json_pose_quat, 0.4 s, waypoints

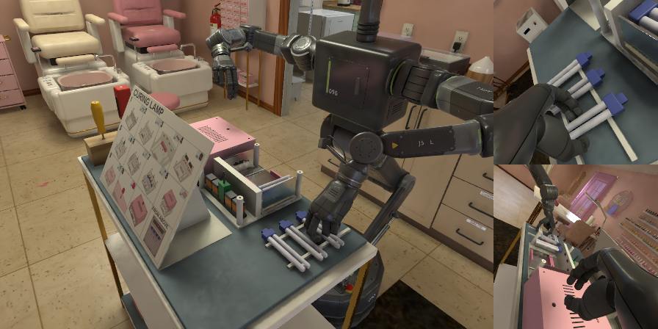R 373 -235 204, 19 37 -91, 41 81 42, 14, tips 15 32 125, 24 61 126, 6 61 125, -10 40 66, -21 40 59. L 464 267 33, -14 0 -99, -99 3 14, 33, tips 15 -23 124, 24 -71 125, 6 -71 125, -10 -41 66, -21 -39 59. Base. Camera 979 609 577, -53 -66 -53, -79 62 2
{"right": {"position": [0.373, -0.235, 0.204], "rotation": [0.050, 0.224, 0.951, 0.209], "gripper": 0.014, "thumb": [0.015, 0.032, 0.125], "index": [0.024, 0.061, 0.126], "middle": [0.006, 0.061, 0.125], "ring": [-0.010, 0.040, 0.066], "little": [-0.021, 0.040, 0.059]}, "left": {"position": [0.464, 0.267, 0.033], "rotation": [0.050, 0.695, -0.716, -0.051], "gripper": 0.033, "thumb": [0.015, -0.023, 0.124], "index": [0.024, -0.071, 0.125], "middle": [0.006, -0.071, 0.125], "ring": [-0.010, -0.041, 0.066], "little": [-0.021, -0.039, 0.059]}, "base": [0.000, 0.000, 0.000]}

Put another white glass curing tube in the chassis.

{"right": {"thumb": [0.015, 0.032, 0.124], "little": [-0.021, 0.039, 0.059]}, "left": {"position": [0.465, 0.266, 0.031], "rotation": [0.049, 0.695, -0.716, -0.050], "thumb": [0.015, -0.022, 0.124], "ring": [-0.010, -0.041, 0.065], "little": [-0.022, -0.039, 0.059]}, "base": [0.000, 0.000, -0.001]}
